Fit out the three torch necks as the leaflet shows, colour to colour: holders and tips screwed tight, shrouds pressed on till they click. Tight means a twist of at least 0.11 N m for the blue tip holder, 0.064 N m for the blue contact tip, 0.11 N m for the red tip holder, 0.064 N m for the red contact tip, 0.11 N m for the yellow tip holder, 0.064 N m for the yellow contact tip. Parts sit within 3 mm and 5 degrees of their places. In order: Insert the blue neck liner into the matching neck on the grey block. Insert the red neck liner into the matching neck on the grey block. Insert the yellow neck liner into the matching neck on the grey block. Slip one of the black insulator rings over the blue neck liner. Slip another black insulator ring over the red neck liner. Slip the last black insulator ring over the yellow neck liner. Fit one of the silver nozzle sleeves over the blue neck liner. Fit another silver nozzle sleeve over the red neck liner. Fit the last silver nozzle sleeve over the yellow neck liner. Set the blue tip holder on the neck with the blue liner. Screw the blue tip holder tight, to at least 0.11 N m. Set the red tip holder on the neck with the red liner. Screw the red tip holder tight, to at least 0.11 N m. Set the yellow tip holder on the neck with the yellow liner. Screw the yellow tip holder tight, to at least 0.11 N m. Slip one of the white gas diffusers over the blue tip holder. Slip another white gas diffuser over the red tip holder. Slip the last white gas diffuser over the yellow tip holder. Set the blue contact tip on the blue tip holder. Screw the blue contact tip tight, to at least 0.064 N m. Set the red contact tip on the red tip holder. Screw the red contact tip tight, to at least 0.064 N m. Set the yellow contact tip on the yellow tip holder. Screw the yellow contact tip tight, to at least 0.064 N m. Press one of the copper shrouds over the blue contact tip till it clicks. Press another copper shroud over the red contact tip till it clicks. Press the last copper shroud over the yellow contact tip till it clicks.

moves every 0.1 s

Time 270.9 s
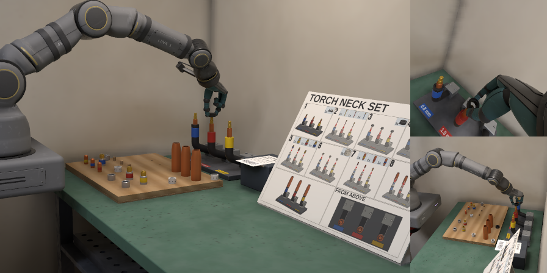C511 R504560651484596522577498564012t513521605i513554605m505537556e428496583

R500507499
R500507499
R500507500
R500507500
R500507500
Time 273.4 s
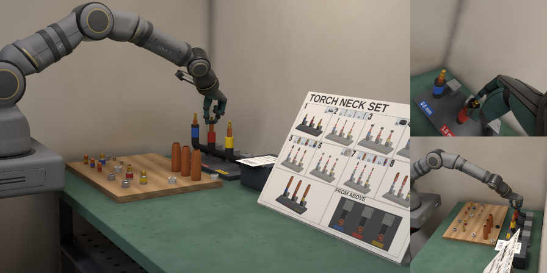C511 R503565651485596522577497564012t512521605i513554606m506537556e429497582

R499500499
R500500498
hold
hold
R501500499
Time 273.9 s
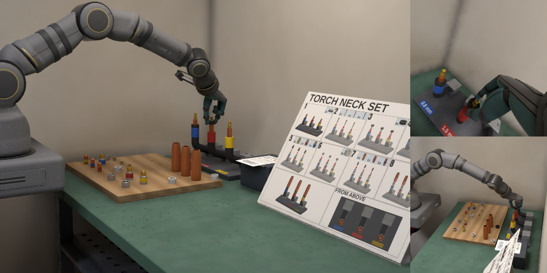C511 R503566651485596522577497564012t512521605i513554606m506537556e429497582

hold
R502500500t502506499
hold
R500500501
hold
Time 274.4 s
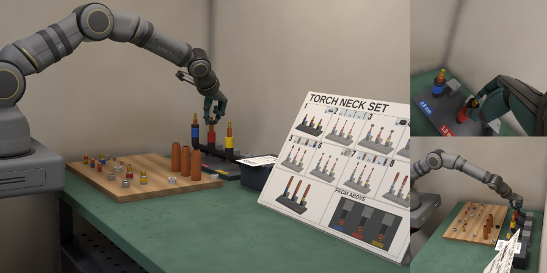C511 R504566651485596522577497564012t513521605i513554606m506537556e429497582

R499500500
hold
R500501499
R500502499
R500503499
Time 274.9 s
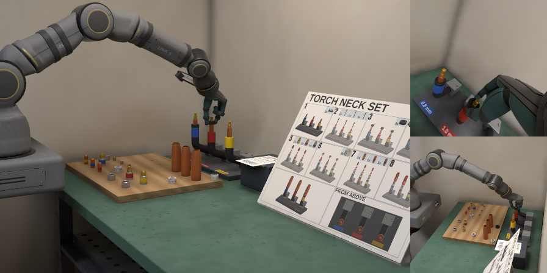C511 R503566651485596522577497564012t513521605i513554606m506537556e429497582

R500503499
R500503499
R500504499
R500505500
R500506500
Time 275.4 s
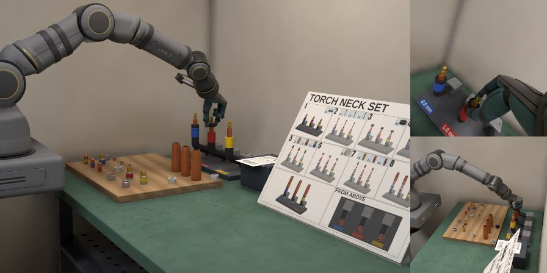C511 R503568651485596522577497564012t513521605i513554606m506537556e430497582

R500507500
R500507499
R500507499
R500506500
R500505500
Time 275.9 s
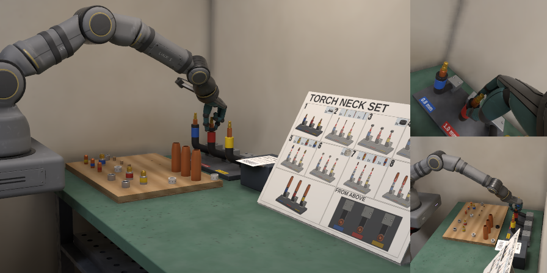C511 R503571651485596522577497564012t513521605i513554606m506537556e431499582

hold
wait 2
Rt500504499i500496499
Rt500501500i500499500
R500498499t500499500i500501500
R501497499t500498500i500502500
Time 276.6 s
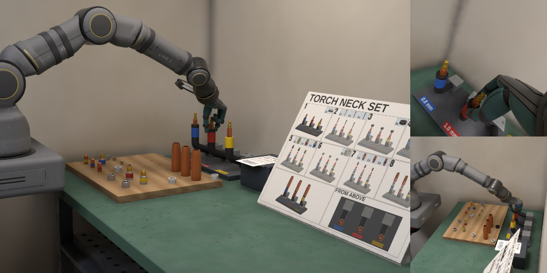C511 R503572651485596522577497564013t513520605i513555606m506537556e431499583

R501490499t500498500i500502500
R501482500t500497500i500502500
R500469500t500494500i500508500m500500501
R499460499500499500500t500492500i500511500m500499503
R499457498501493501500t500495500i500509500m500499504
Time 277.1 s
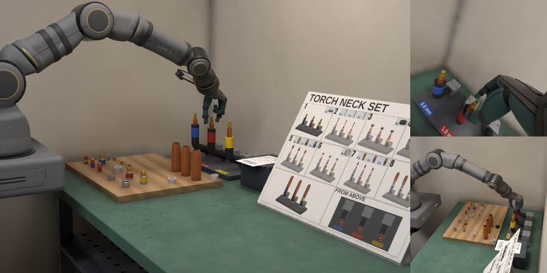C511 R504565651485596522577497564020t513516605i513560606m506537556e429496582

R497461495501486503500i500504499m500500505
R494473490501480505500m500500504
R490486485501478505500
R487500483502478505500
R487509483502478505500
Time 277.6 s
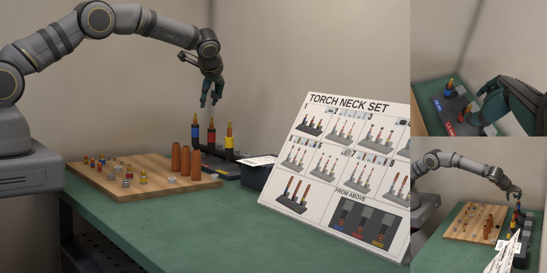C511 R501553648476595519561499580026t513512605i513566605m506537562e432496577

R487516485502477506500
R489520486502477506500
R489523487502477505500
R490525486502478505500
R488529486501480505500
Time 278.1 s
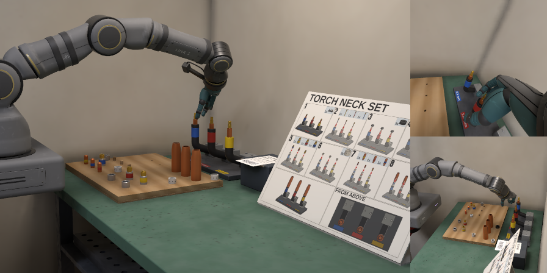C511 R495561641463592511528500596026t513512605i513566605m506537562e439506575

R488534485501482504500
R486542484501488503500
R485550482
R486555483
R488555486
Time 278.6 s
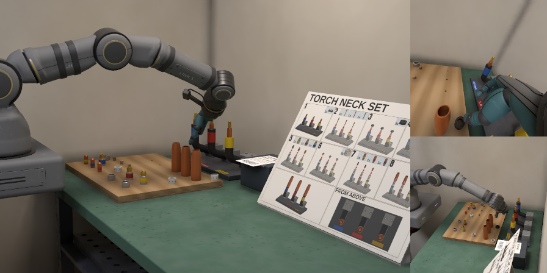C511 R489577635458591505512500599026t513512605i513566605m506537562e442512572

R492546492
R496534495
R499519498
hold
hold
